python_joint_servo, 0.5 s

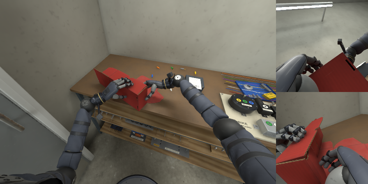R joints 57 15 -53 58 111 -65 -11, 576 47 900, -57 60 -57, 69 72 8, 54, tips 15 7 125, 20 76 126, 4 77 125, -13 73 122, -28 75 109. L joints 8 14 4 104 102 -51 -75, 551 129 946, 58 -70 -43, -22 37 -90, 84, tips 15 3 124, 21 -96 126, 5 -96 125, -13 -97 121, -28 -97 106. Torso joints 652. Base. Head 8 45. Camera 131 12 1366, 70 10 -71, 14 -99 0
right.servo_j([0.999, 0.268, -0.930, 1.010, 1.945, -1.143, -0.187])
right.gripper.move(0.054)
right.move_thumb(0.015, 0.007, 0.125)
right.move_index(0.020, 0.076, 0.126)
right.move_middle(0.004, 0.077, 0.125)
right.move_ring(-0.013, 0.073, 0.122)
right.move_little(-0.028, 0.075, 0.109)
left.servo_j([0.134, 0.246, 0.065, 1.811, 1.781, -0.896, -1.303])
left.gripper.move(0.084)
left.move_thumb(0.015, 0.003, 0.124)
left.move_index(0.021, -0.096, 0.126)
left.move_middle(0.005, -0.096, 0.125)
left.move_ring(-0.013, -0.097, 0.121)
left.move_little(-0.028, -0.097, 0.106)
torso.move(0.652)
base.move(0.000, 0.000, 0.000)
head.move(0.139, 0.786)

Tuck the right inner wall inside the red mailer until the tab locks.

right.servo_j([1.073, 0.117, -0.927, 0.721, 2.026, -1.437, -0.373])
right.gripper.move(0.046)
right.move_thumb(0.015, 0.012, 0.124)
right.move_index(0.021, 0.071, 0.125)
right.move_middle(0.004, 0.073, 0.125)
right.move_ring(-0.013, 0.069, 0.122)
right.move_little(-0.028, 0.072, 0.109)
left.servo_j([0.133, 0.245, 0.062, 1.811, 1.778, -0.895, -1.303])
left.gripper.move(0.083)
left.move_thumb(0.014, 0.003, 0.124)
left.move_index(0.021, -0.094, 0.126)
left.move_middle(0.004, -0.096, 0.125)
left.move_little(-0.028, -0.098, 0.106)
